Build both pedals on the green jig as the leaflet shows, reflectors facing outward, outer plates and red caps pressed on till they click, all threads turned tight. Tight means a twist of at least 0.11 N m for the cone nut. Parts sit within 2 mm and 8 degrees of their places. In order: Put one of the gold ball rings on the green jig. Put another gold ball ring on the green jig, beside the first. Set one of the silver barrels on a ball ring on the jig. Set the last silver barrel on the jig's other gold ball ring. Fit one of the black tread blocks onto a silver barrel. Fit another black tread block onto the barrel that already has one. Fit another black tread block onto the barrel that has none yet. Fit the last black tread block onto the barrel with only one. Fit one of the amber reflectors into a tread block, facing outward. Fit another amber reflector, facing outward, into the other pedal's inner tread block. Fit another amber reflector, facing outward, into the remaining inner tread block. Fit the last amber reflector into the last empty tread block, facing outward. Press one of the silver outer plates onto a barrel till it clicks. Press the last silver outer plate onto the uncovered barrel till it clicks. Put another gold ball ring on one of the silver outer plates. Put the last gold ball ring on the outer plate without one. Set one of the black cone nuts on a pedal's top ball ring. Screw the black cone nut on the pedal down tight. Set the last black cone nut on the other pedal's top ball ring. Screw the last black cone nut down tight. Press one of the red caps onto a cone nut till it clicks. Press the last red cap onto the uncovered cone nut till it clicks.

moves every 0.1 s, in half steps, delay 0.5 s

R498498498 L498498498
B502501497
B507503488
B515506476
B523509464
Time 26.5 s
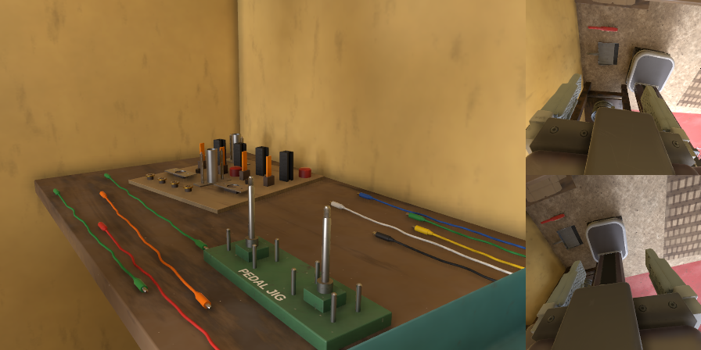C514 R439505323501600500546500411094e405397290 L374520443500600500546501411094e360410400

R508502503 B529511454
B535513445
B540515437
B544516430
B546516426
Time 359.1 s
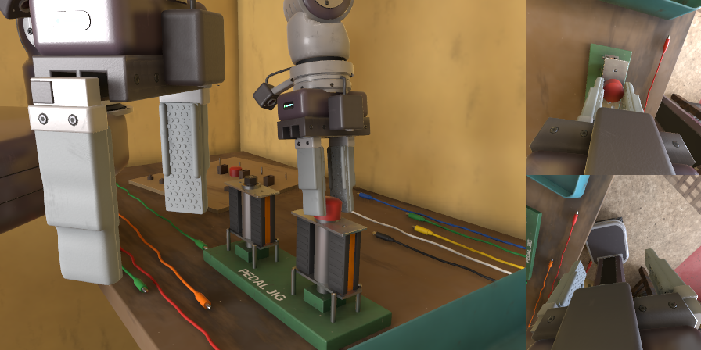C514 R484525314500600500471500404094e432422314 L520542372506597478417493445030e479429395

L498518501
hold
hold
L498510501
L498504501
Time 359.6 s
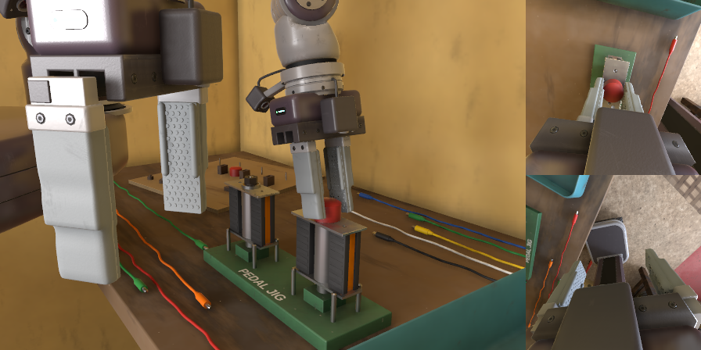C514 R484525314501600500471500404094e432422314 L520543372512598482416500445030e478428394

L497498499
L497494499
L498492501
hold
hold
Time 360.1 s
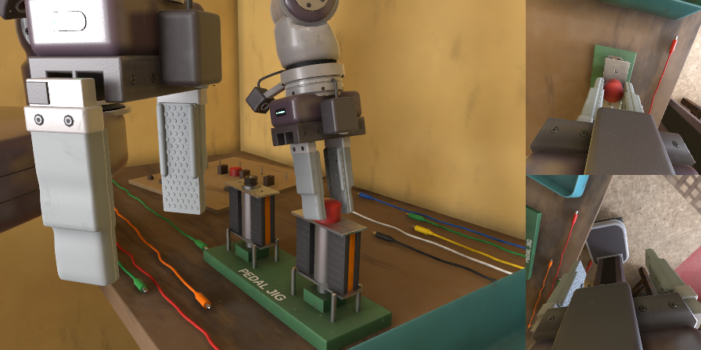C514 R484525313501600500471500404094e432422314 L520543372512598482417500445030e478429394

L497496499
L497498499500500500515
hold
hold
L497500502
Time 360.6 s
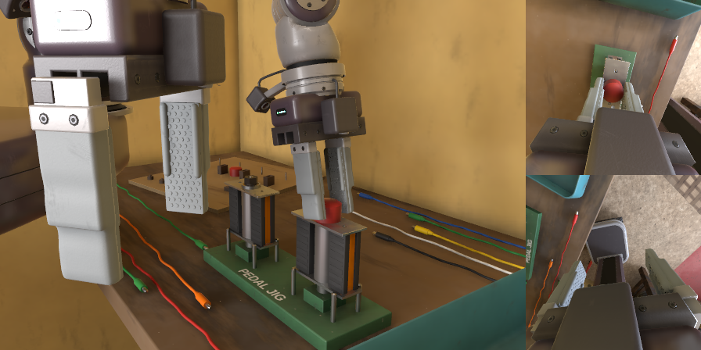C514 R484525313500600500471500404094e432422314 L520543372512598482417500445030e478428394

hold
hold
hold
hold
hold
L498500501
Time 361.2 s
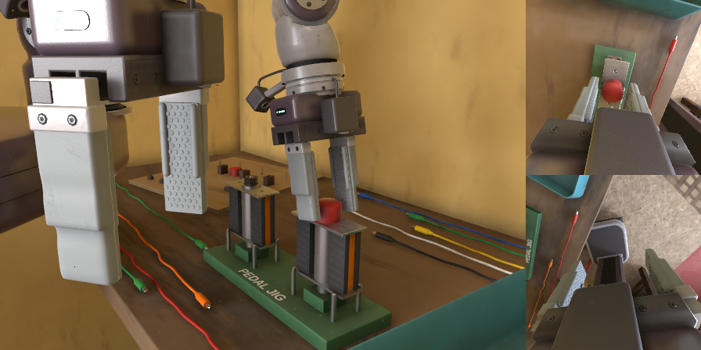C514 R484525313500600500471500404094e432422314 L520543372512598482416500445045e478428394

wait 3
L498482501
L498462501
L496438509
L497422521500500500503
L495440555501500502500
L494468589504502502500
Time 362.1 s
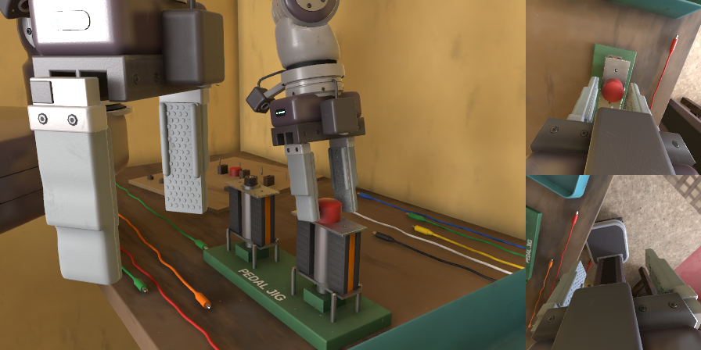C514 R484525314500600500471500404094e432422314 L520542372512598482416500445045e478429394

L492494604505500504500
L490508605505500504500
L489516606
L487518607506500501500
L486518606507500503500
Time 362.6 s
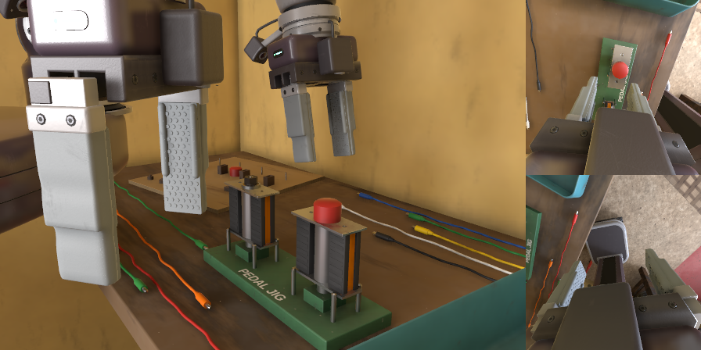C514 R484525313500600500471500404094e432422314 L519527381512598482417500445048e468421399

L483520605507500503500
L481520604507500503500
L479518605
L478518604506500501500
L476520605508500502500
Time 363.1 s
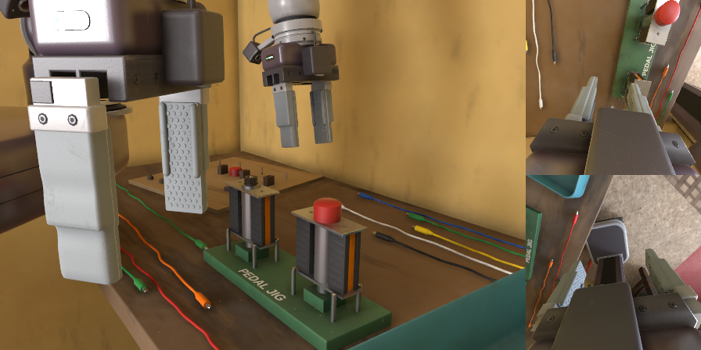C514 R484525314500600500471500404094e432422314 L517530410509598484416499445048e467421409

L473520604
L472518602507500503500
L471518601
L469520602507500503500
L468520600
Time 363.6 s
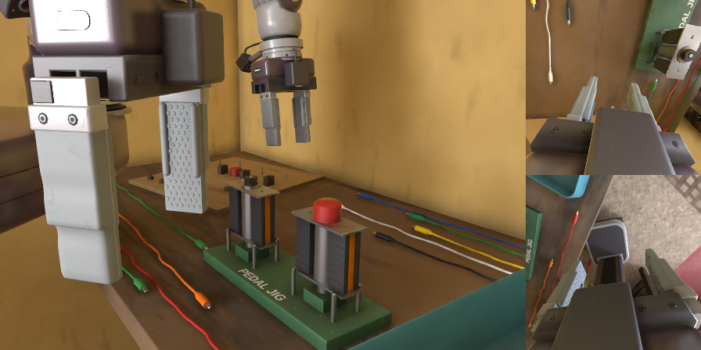C514 R484525314500600500471500404094e432422314 L512535439507599487416499445048e470424421

L468520600507500503500
L467520601
L468520600506500501500
L468520600508500502500
L468520600
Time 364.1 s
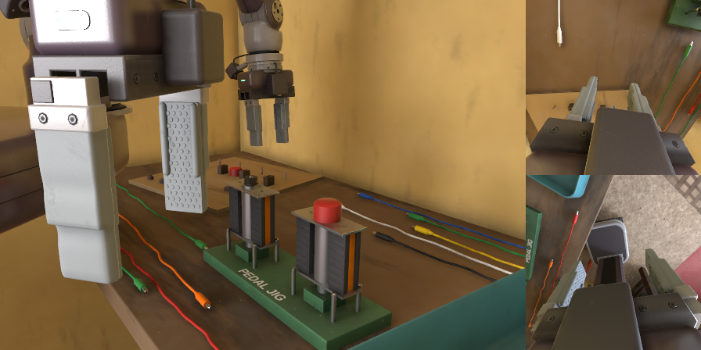C514 R484525314500600500471500404094e432422314 L504540467505599491416499445048e471430437

L468520600507500503500
L467522601507500503500
L468524600507500503500
L470528599
L471534594506500501500
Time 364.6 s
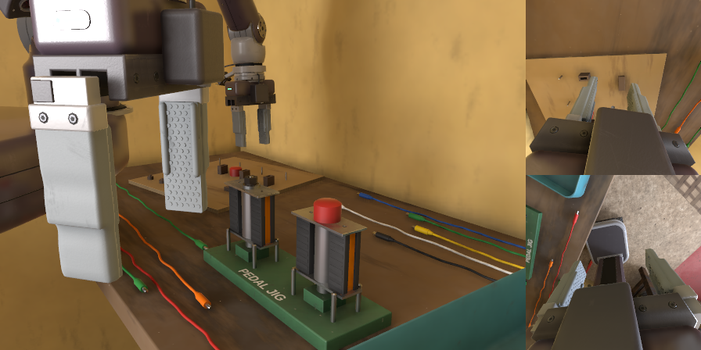C514 R484525314501600500471500404094e432422314 L496546494503600494416500445048e469440453

L476540581
L484540550506500501500
L492536521
L498518504
L500504500
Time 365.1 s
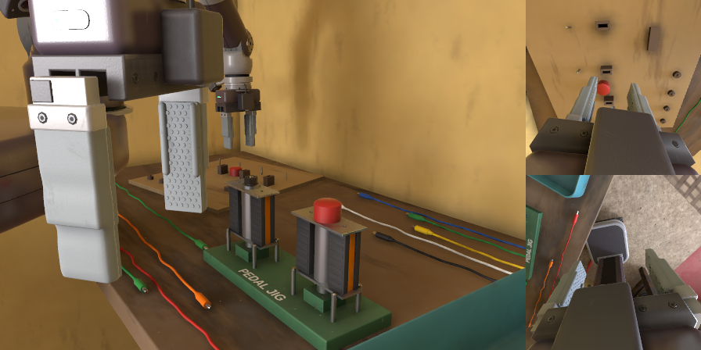C514 R484525314501600500471500404094e432422314 L487553522501600497416499445048e467455468

hold
hold
hold
L499498498
hold
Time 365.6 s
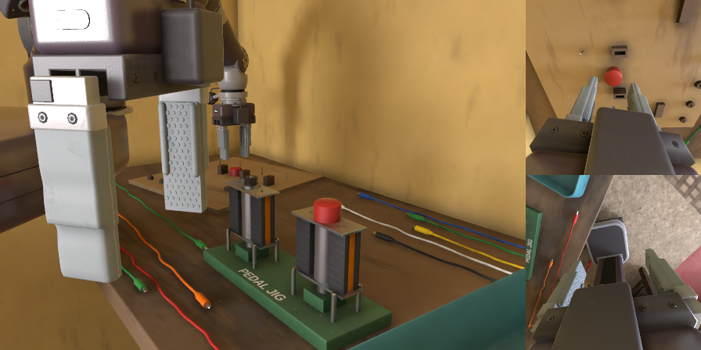C514 R484525314501600500471500404094e432422314 L484561531500600499416500445048e465468476

L500496496
hold
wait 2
L499510498
L500522496
L500532496
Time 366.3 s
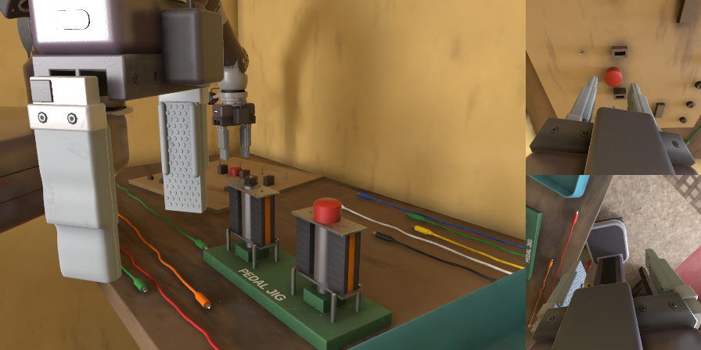C514 R484525314500600500471500404094e432422314 L484561531500600500416500445048e465468475

L501536497503500501500
L501530497
L499520498
L499508498
hold
L499498498
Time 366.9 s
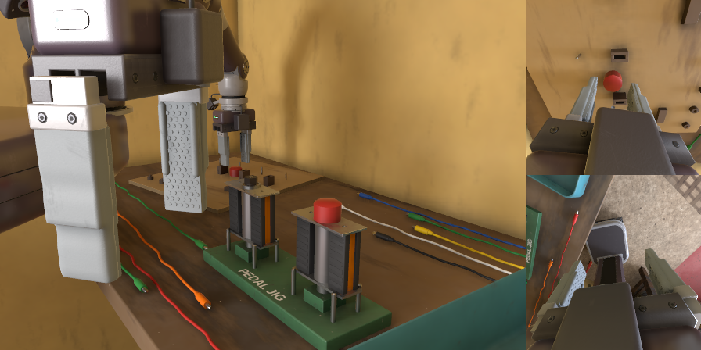C514 R484525314501600500471500404094e432422314 L484566531500600500416500445048e466471476

L499498498500500500460
L499498498500500500460
L499498498500500500470
hold
hold
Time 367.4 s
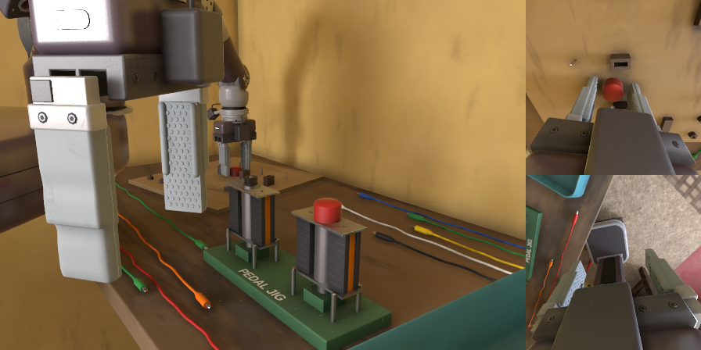C514 R484525314501600500471500404094e432422314 L485571531500600501416500445048e466474477

hold
L501480497
L500460493
L507442470
L515432441
L521438416
L527452403
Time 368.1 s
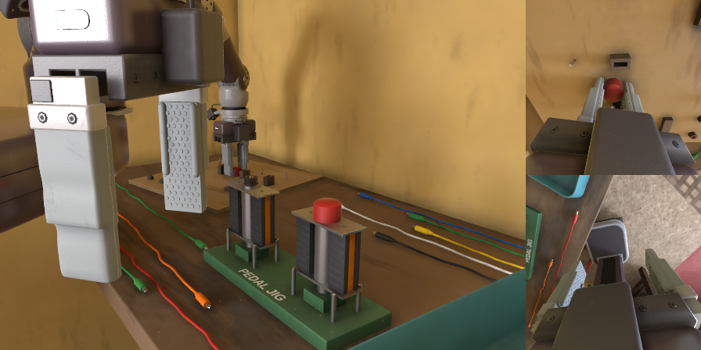C514 R484525314500600500471500404094e432422314 L484571531500600500416500445030e466474477

L529462396
L529468396
L528470395
L528470395
L527470393
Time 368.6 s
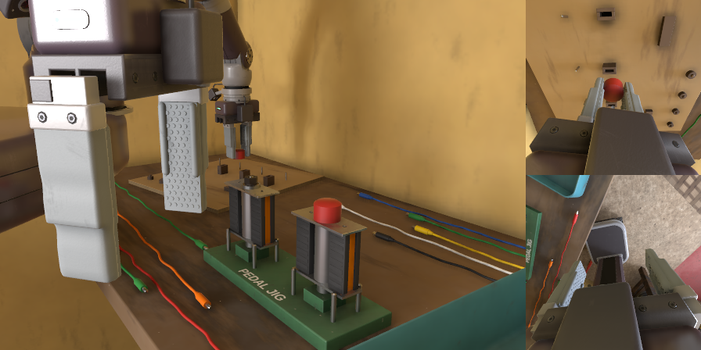C514 R484525314500600499471500404094e432422314 L488557520500600502416501445030e467457468

L527472393
Re500502500 L525474392e509458443
L523476394
L520476393497500499500
L516476391
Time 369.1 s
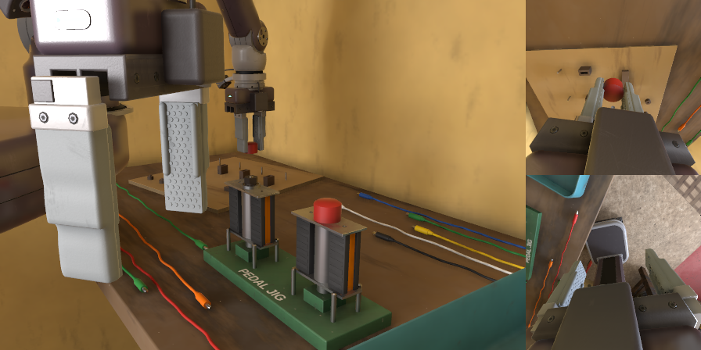C514 R484525314500600499471500404094e432422314 L496548492500600502416501445030e471440451

L514476390
L508478389
L501480388
L495480390
L487482390
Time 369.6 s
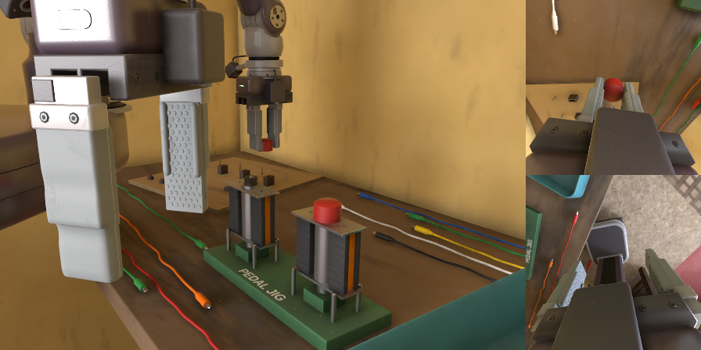C514 R484525314500600499471500404094e432422314 L503542463500600502416501445030e472429434

L479484391
L470492396
L465500404
L473512434
L483522466
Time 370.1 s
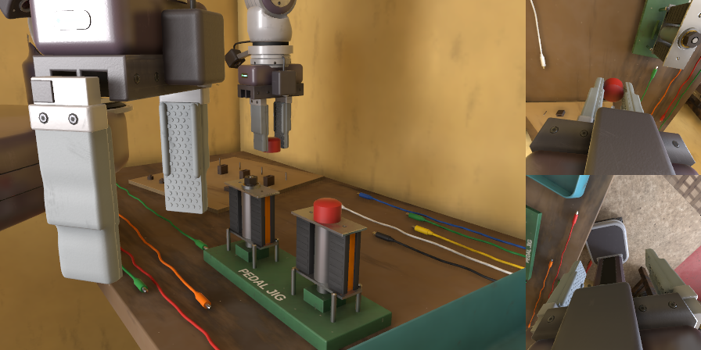C514 R484525314500600499471500404094e432422314 L505536433501600502416502445030e468422416

L493516488
hold
hold
L499500498
L499500498
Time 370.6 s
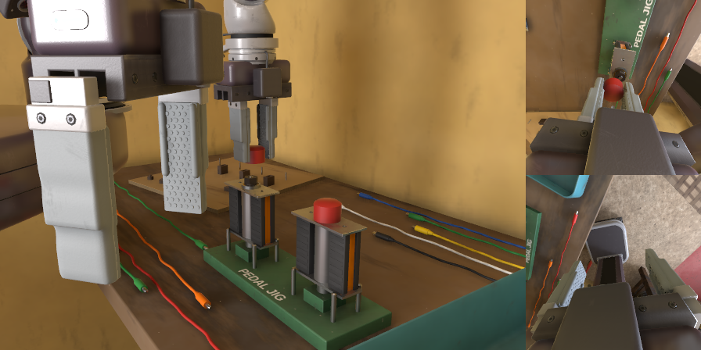C514 R484525313500600500471500404094e432422314 L498535408501600501416502445030e461420406

L500500500499500503500
L500504500496500505500
L501508502494500509500
L503510501493500511500
L503512501491500513500
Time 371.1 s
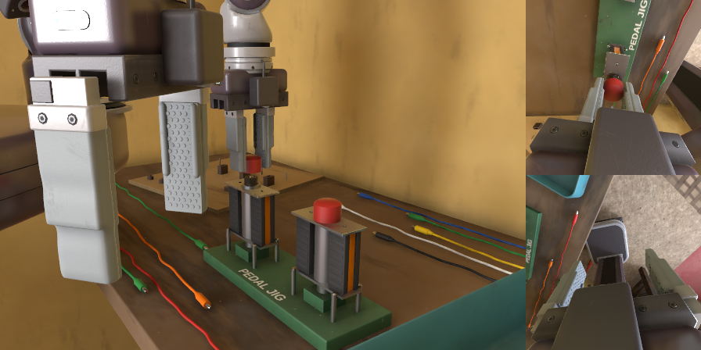C514 R484525314500600500471500404094e432422314 L498538406501600500416501445030e463420405

L500510500493500511500
L500508500495498508500
L500506500498498504500
L497506499498500501500
L496502498
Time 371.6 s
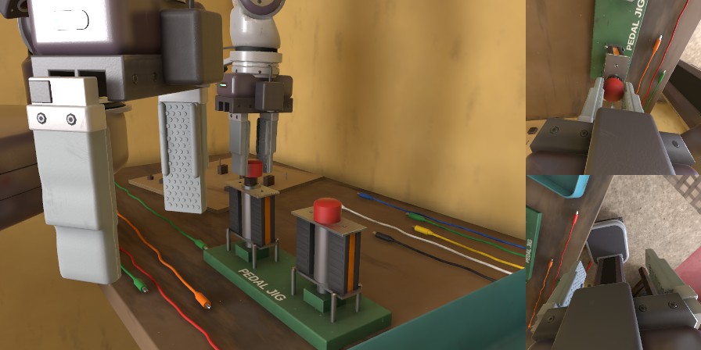C514 R484525314501600500471500404094e432422314 L498539407494600496417493445030e467422407

L496500498
L496500498
L494500499
L494500499502500499500
L496500498504500495500
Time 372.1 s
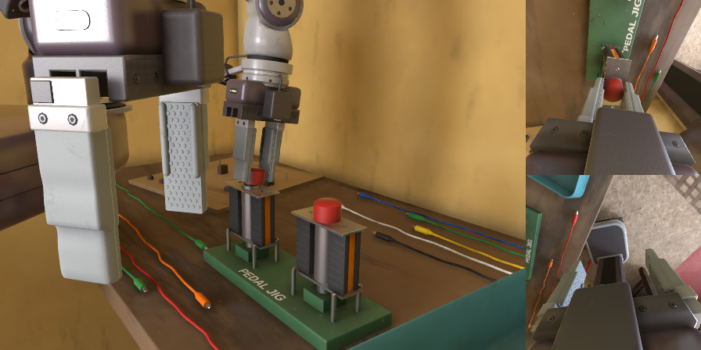C514 R484525314500600500471500404094e432422314 L498542407488599491418485445030e473425408

L499498498506500491500
L497498499507500489500
L497500499507500489500
L498500501508500490500
L500502500506500491500
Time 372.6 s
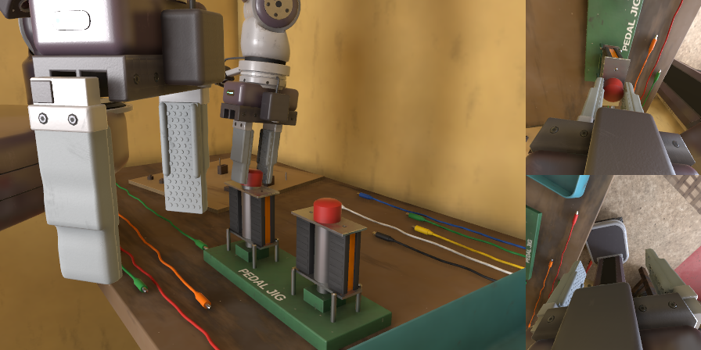C514 R484525314500600500471500404094e432422314 L498542406488599492418486445030e472424408

L500504500
L498508501
L498514501500500500500
L498518501
hold
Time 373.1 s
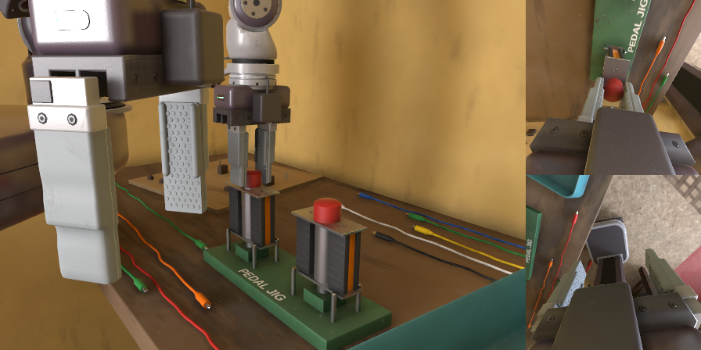C514 R484525314500600500471500404094e432422314 L498543406498600499417498445030e468423406

hold
L498512501
L498506501
L498500501
L498494501
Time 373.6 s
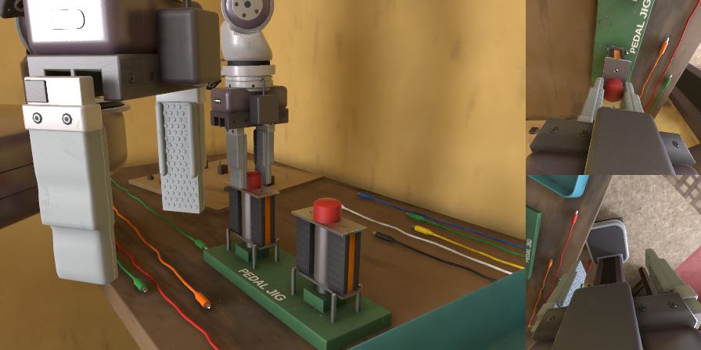C514 R484525313501600500471500404094e432422314 L498543406501600500417501445030e469423405

hold
L498492501
hold
hold
L500496500
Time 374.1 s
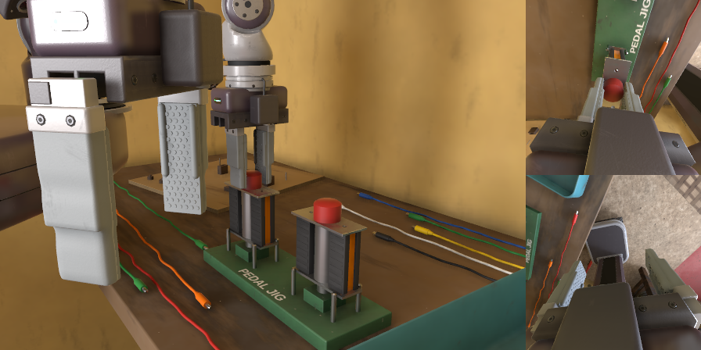C514 R484525314500600500471500404094e432422314 L498543406501600500417501445030e468423405

L500498500500500500515
hold
hold
L497500499
hold
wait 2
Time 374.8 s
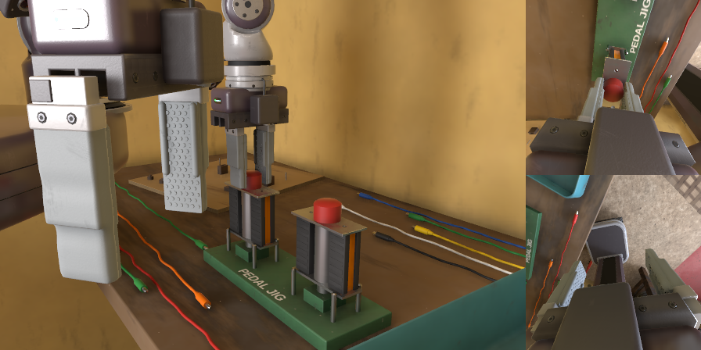C514 R484525314501600500471500404094e432422314 L498543406501600500417501445032e468423405

hold
hold
L498500501
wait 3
L500482500
L500460500
L500434500
L499416498500500500525
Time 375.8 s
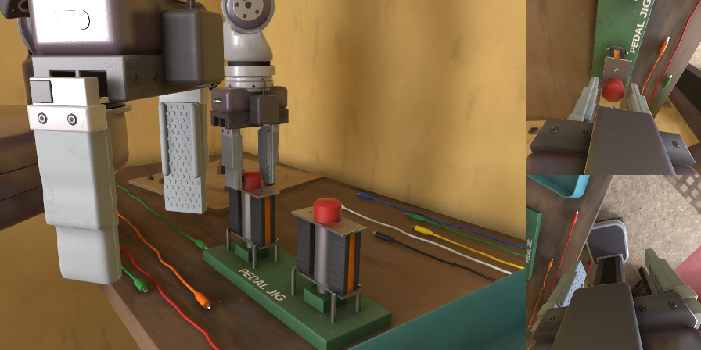C514 R484525314500600500471500404094e432422314 L498543406501600500417500445045e468423406

L497426499
L499450498
L500476500
hold
hold
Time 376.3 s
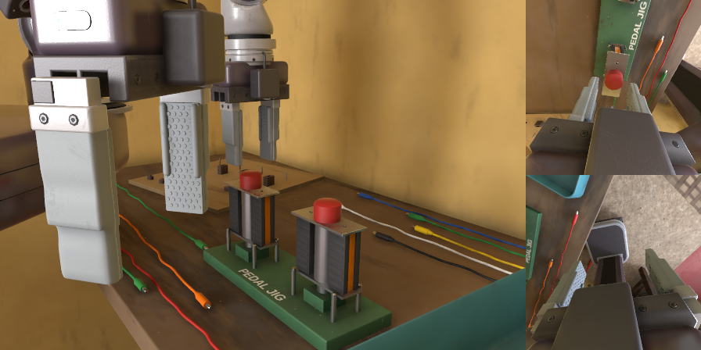C514 R484525314500600500471500404094e432422314 L498533406501600500417501445045e460419405

hold
hold
hold
hold
hold
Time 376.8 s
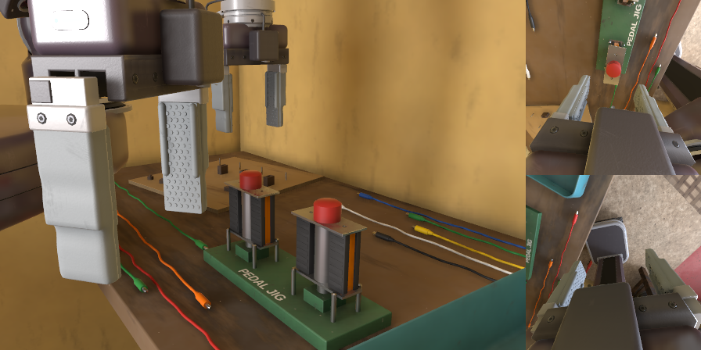C514 R484525314500600500471500404094e432422314 L498524406501600500417501445070e450415405

hold
hold
hold
hold
hold
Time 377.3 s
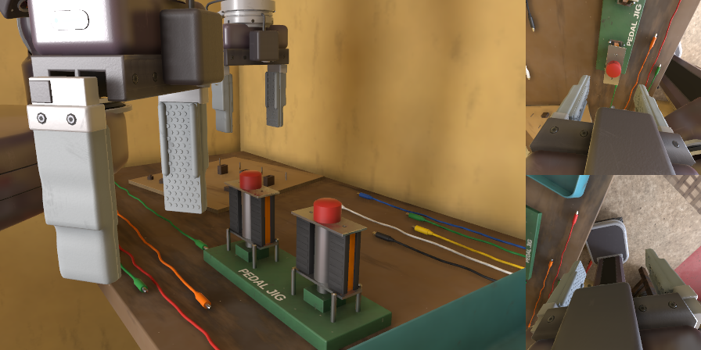C514 R484525314500600500471500404094e432422314 L498524406501600500417501445070e451415405

hold
hold
hold
hold
hold
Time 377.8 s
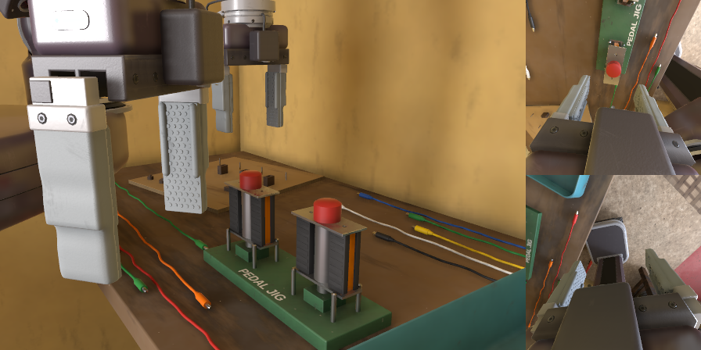C514 R484525314500600500471500404094e432422314 L498524406501600500417501445070e451415405

done
